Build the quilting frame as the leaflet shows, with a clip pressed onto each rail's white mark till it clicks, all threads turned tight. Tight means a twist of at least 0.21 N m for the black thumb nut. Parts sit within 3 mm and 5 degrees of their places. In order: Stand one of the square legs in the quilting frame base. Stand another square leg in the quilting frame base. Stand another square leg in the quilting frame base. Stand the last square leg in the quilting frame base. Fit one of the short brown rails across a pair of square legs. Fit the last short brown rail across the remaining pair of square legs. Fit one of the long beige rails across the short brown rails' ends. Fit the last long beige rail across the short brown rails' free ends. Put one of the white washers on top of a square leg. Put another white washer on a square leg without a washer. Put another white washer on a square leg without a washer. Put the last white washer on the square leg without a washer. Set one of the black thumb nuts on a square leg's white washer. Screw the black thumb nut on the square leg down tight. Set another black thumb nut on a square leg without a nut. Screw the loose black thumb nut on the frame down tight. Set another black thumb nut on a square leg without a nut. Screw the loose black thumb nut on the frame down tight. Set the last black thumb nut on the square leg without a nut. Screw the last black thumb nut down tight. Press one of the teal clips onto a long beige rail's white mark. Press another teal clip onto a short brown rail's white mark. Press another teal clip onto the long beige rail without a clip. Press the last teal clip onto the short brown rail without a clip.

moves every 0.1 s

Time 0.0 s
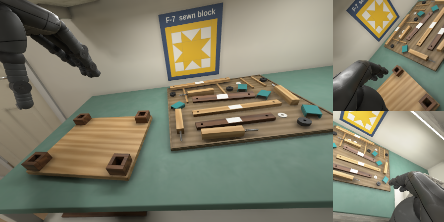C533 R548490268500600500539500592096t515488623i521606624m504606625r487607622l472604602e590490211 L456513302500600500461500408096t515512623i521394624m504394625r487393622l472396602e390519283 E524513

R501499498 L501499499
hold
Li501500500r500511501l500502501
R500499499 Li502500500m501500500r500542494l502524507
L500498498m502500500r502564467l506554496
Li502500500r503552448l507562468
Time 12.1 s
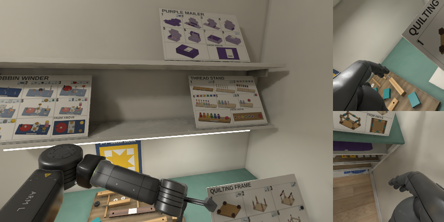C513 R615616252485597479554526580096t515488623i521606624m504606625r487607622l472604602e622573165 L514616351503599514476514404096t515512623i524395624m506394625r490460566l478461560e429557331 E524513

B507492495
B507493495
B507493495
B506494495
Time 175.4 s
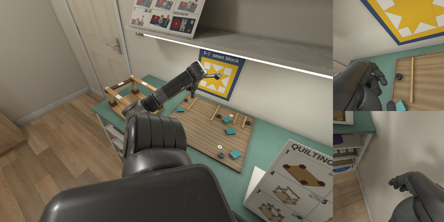C544 R587603149474597500597526501096t515488623i521606624m504606625r487607622l472604602e521560093 L539617405499600501496501400019t517477607i517429608m506456574r490460566l479460559e470598348 E579544

L557508492499505499500e530487518
L558510492499505499500
L557511493500504499500
L558513492500504499500
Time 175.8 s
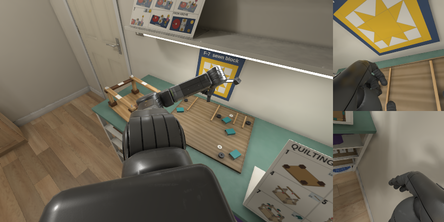C544 R587603149475597500597525501096t515488623i521606624m504606625r487607622l472604602e520560093 L562621402499600501490501401019t517477607i517429608m506456574r490460566l479460559e484593355 E579544

L558514493500504499500
L557516492500504499500
L556519492500504499500
L555522492500504500500
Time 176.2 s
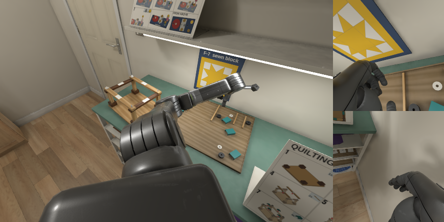C544 R587603149475597500597525501096t515488623i521606624m504606625r487607622l472604602e520560093 L584628399500600500485500401019t517477607i517429608m506456574r490460566l479460559e503595354 E579544

L552527492500504500500
L547532493500504499500
L535534494
L521532496501502499500
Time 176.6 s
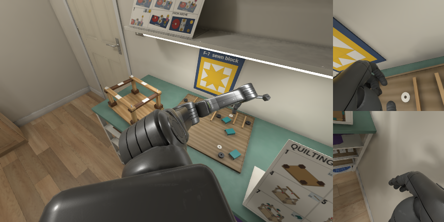C544 R587603149474597500597526501096t515488623i521606624m504606625r487607622l472604602e520560093 L601641397500600500481500402019t517477607i517429608m506456574r490460566l479460559e520599347 E579544

L510523497
L503513499
hold
hold
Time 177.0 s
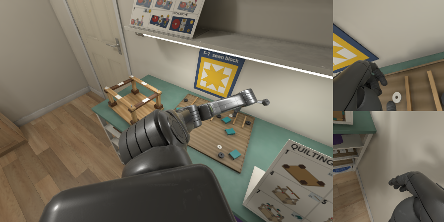C544 R587603149474597500597526501096t515488623i521606624m504606625r487607622l472604602e520560093 L602645396500600501480501402019t517477607i517429608m506456574r490460566l479460559e523600345 E579544

hold
L500506501499501500500
L500513502
L500516502
L500515501
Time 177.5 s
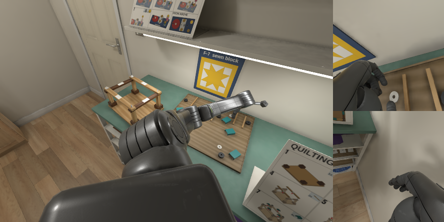C544 R587603149474597500597526501096t515488623i521606624m504606625r487607622l472604602e520560093 L602649397500600500479500402019t517477607i517429608m506456574r490460566l479460559e523601344 E579544

L500512500
L500510499
L500505500
hold
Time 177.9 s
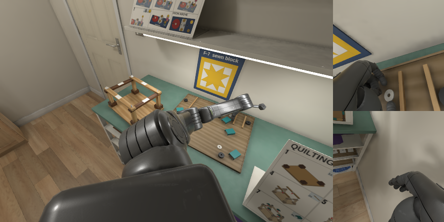C544 R587603149474597500597526501096t515488623i521606624m504606625r487607622l472604602e520560093 L602653397500600500479500402019t517477607i517429607m506456574r490460566l479460559e523602343 E579544

L500501500
Lt500500499
hold
Lt501495500i501505501
Li501505500
hold
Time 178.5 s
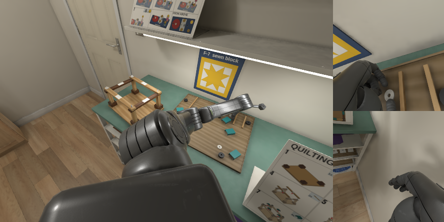C544 R587603149474597500597526501096t515488623i521606624m504606625r487607622l472604602e520560093 L602653397500600500479500402013t517473607i518433607m506456574r490460566l479460559e523602343 E579544

Li500505500
Li500504501
Lt500498500i500504501
Lt500497500i500505500
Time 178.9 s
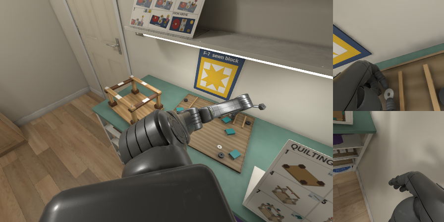C544 R587603149474597500597526501096t515488623i521606624m504606625r487607622l472604602e520560093 L602653397500600500479500402009t517471607i518437608m506456574r490460566l479460559e524602343 E579544

Lt500496500i501505500
Lt500499500i500501500
Lt500498499i500502499m500500499r500500499
Lt500497498i500504498m500500497r500500497l500500497
Li501504498
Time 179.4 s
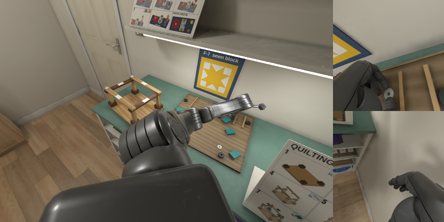C544 R587603149474597500597526501096t515488623i521606624m504606625r487607622l472604602e520560093 L602653397500600500479500402008t517470607i518438608m507456572r490460564l478460558e523602343 E579544

L500499500t501496498i501505498m500500497r500500497l501500497
L500496500m500500497r500500497l501499498
L500492500m500500497l501499498
L500489500m500500497r500500497l500500498
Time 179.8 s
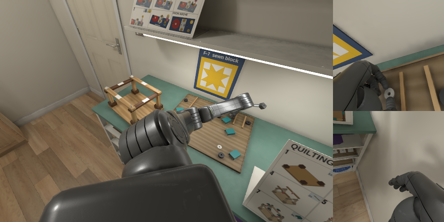C544 R587603149474597500597526501096t515488623i521606624m504606625r487607622l472604602e520560093 L602652397500600500479500402007t518470607i518438608m507456569r490460561l479460555e523602343 E579544

L500487500m500500497l500500498
L500484500
L497477501500501500500m500500497r499499498l500499498
L492468501500503500500
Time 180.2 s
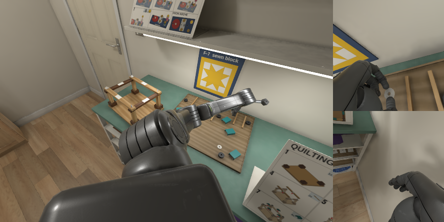C544 R587603149474597500597526501096t515488623i521606624m504606625r487607622l472604602e520560093 L601644397500600500479500402007t518470607i518438608m507456565r490459558l479459553e522601345 E579544

L482461503500504500500e477489517
L471458504500505500500m500499499r500498499e466486521
L461460506499506500500
L455465507499507500500
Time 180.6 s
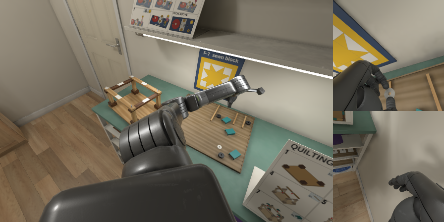C544 R587603149474597500597526501096t515488623i521606624m504606625r487607622l472604602e520560093 L589628399501600500471500404008t518470607i518438608m507455564r490458557l478459552e509596352 E579544

L451471507499507500500
L448475508499508501500
L448478507499508501500
L448481507500508500500
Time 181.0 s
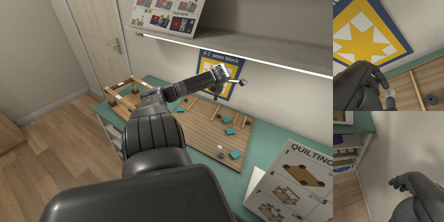C544 R587603149474597500597526501096t515488623i521606624m504606625r487607622l472604602e520560093 L569619402501600500461500408008t518470607i518438608m507455564r490457557l478459552e487588358 E579544

L447484507500508500500
L446487508499509501500
L445488509499509501500
L444490509500508501500
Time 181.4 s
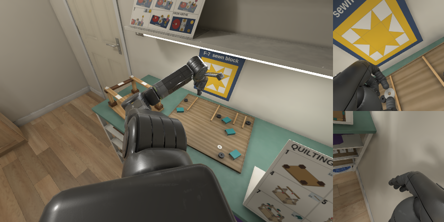C544 R587603149474597500597526501096t515488623i521606624m504606625r487607622l472604602e520560093 L547613406501600500450500413008t518470607i518438608m507455564r490457557l478459552e470592352 E579544

L444492509500507501500
L444493509500508501500
L444494509500508501500
L444495508500508501500
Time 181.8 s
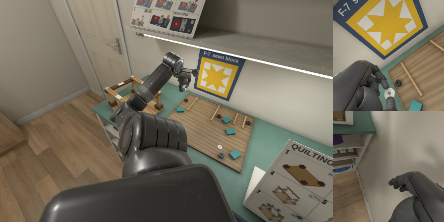C544 R587603149475597500597525501096t515488623i521606624m504606625r487607622l472604602e521560093 L527611409500600500442500419008t518470607i518438608m507455564r490457557l478459552e460597344 E579544

L444496508500507501500
L445498508500507500500t499497498
L445500508500506500500
L447501508500506501500
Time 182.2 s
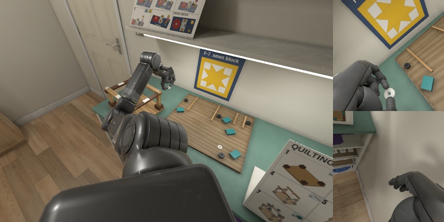C544 R587603149475597500597525501096t515488623i521606624m504606625r487607622l472604602e521560093 L501610413501600500433501425008t518470607i518438608m507455564r490457557l478459552e453599337 E579544

L455504507500505501500
L467508505
L480509503500501501500
L492505501500501501500
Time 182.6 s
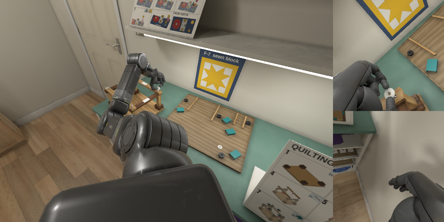C544 R588603149475597500597525501096t515488623i521606624m504606625r487607622l472604602e521560093 L489613415500600500431500428008t518470607i518438608m507455564r490457557l478459552e449599334 E579544

hold
hold
hold
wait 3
L502498499
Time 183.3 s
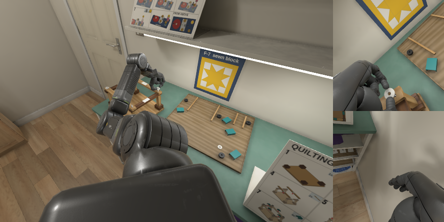C544 R588603149475597500597525501096t515488623i521606624m504606625r487607622l472604602e521560093 L488613415500600500430500428008t518470607i518438608m507455564r490457557l478459552e449599334 E579544

hold
hold
hold
L501500500498500498500
L500501501496499496500
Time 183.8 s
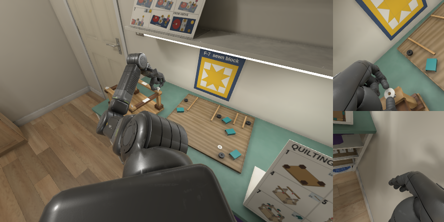C544 R588603149475597500597525501096t515488623i521606624m504606625r487607622l472604602e521560093 L489613415501600499430500428008t518470607i518438608m507455564r490457557l478459552e449599334 E579544

L500501501496499496500
L500502501497499497500
L501504500
L501505500
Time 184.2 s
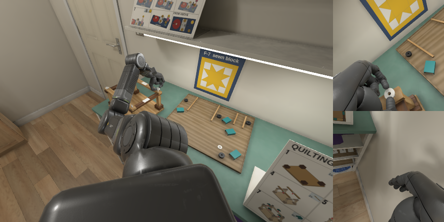C544 R588603149475597500597525501096t515488623i521606624m504606625r487607622l472604602e521560093 L488614415505600495431500428008t518470607i518438608m507455564r490457557l478459552e450599335 E579544

L501504499
hold
hold
hold
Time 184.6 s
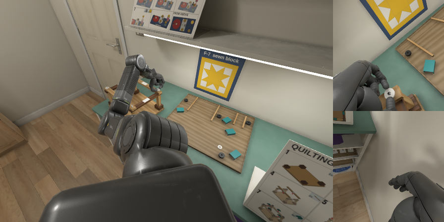C544 R588603149475597500597525501096t515488623i521606624m504606625r487607622l472604602e521560093 L488616415505600495431500428008t518470607i518438608m507455564r490457557l478459552e450599335 E579544

L501502500500500499500
L501505500
L501506500
L501504500500500499500
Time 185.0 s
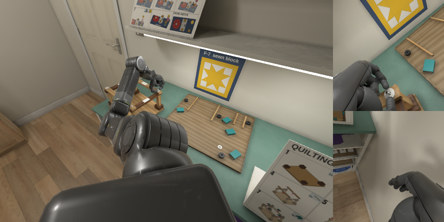C544 R588603149475597500597525501096t515488623i521606624m504606625r487607622l472604602e521560093 L488618415506600495431500428008t518470607i518438608m507455564r490457557l478459552e450600334 E579544

L501502500
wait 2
Lt499498499i500503499
Lt500500501i500501500
Lt500501500i500499500
Lt500502500i500498500
Lt500503500i500497500
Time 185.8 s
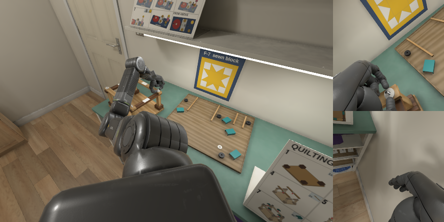C544 R588603149474597500597526501096t515488623i521606624m504606625r487607622l472604602e521560093 L489618415507600495431501428008t518470607i518438608m507455564r490457557l478459552e450601334 E579544

Lt500504500i500496500
Lt499508501i499492500m500501504r500500502l500501502
Lt499508501i499494500m500501507r500500504l500501504
Lt499505500m500501507l500501503
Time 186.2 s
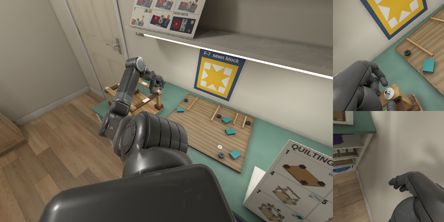C544 R588603149475597500597525501096t515488623i521606624m504606625r487607622l472604602e521560093 L488618415507600494431501428019t517477607i517430608m507456567r490458559l478460554e450601334 E579544

Lt500500499m500500506r500500504l501502503
L501493499r500503504l501501503
L502483499t500498500r500502504l501501503
L509478493500503501500t500499500m500500501r500501503
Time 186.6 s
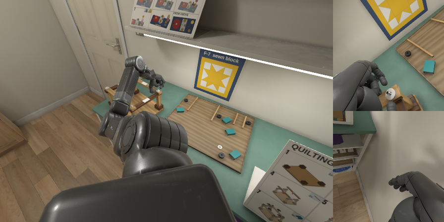C544 R588603149475597500597525501096t515488623i521606624m504606625r487607622l472604602e521560093 L488617415507600495431501428020t517478606i517429608m507457573r490459564l479461557e450600334 E579544

L523481481500506501500r500500502l500500501
L535487469500508501500l500500501
L542494463501510500500e499508492
L545498460501512500500
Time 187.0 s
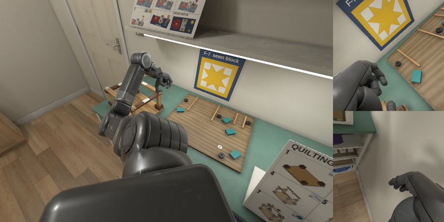C544 R588603149474597500597526501096t515488623i521606624m504606625r487607622l472604602e521560093 L500610405505600495424501435019t517477606i517429608m507457574r490460566l479461559e450601333 E579544

L545501460500514501500
L545503460500515501500
L545505460500515500500
L545506460501516500500
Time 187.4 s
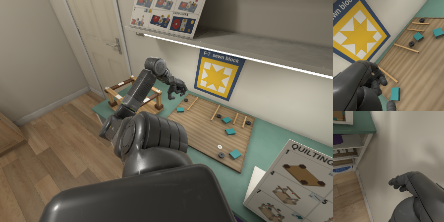C544 R587603149475597500597525501096t515488623i521606624m504606625r487607622l472604602e521560093 L517611388503600495413500451019t517477606i517429608m507457574r490460566l479461559e451604332 E579544

L546506460501516500500
L546508461501517500500
L544510462500516500500
L544512462501516500500
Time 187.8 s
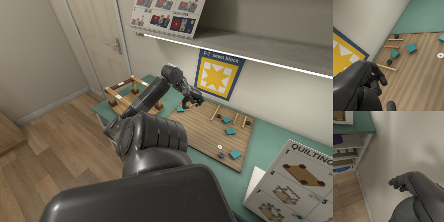C544 R587603149475597500597525501096t515488623i521606624m504606625r487607622l472604602e521560093 L533614374502600496405500470019t517477606i517429608m507457574r490460566l479461559e455605334 E579544

L543513462501516500500
L543516462501516500500
L543519463501516500500
L541524464501515500500
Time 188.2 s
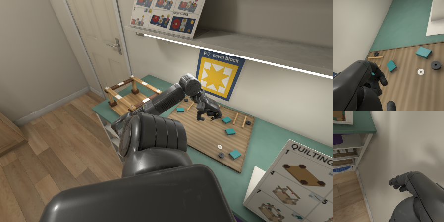C544 R587603149475597500597525501096t515488623i521606624m504606625r487607622l472604602e521560093 L552621357500600498400500495019t517477606i517429608m507457574r490460566l479461559e462605338 E579544

L539528467501514499500
L535534470501513499500
L530540475501511499500
L522541482500509499500
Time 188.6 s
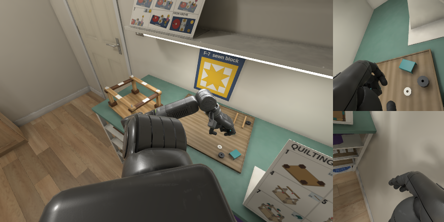C544 R587603149474597500597526501096t515488623i521606624m504606625r487607622l472604602e521560093 L565634344500600500401500513019t517477606i517429608m507457574r490460566l479461559e469607340 E579544

L512536490500506499500
L505525497500504500500
L502512500
hold
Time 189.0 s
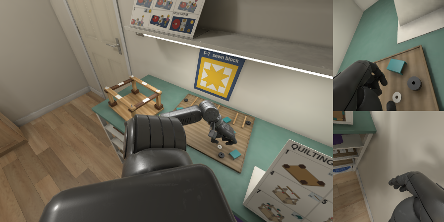C544 R587603149475597500597525501096t515488623i521606624m504606625r487607622l472604602e520560093 L568645341500600500402500520019t517477606i517429608m507457574r490460566l479461559e471610338 E579544

hold
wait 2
L501501501
hold
hold
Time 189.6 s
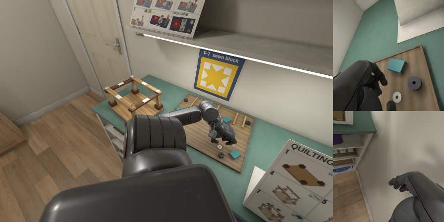C544 R587603149475597500597525501096t515488623i521606624m504606625r487607622l472604602e520560093 L569645342500600500402500520019t517477606i517429608m507457574r490460566l479461559e471610338 E579544

hold
L500506500
L499513500501500500500
L499516500
L501515500
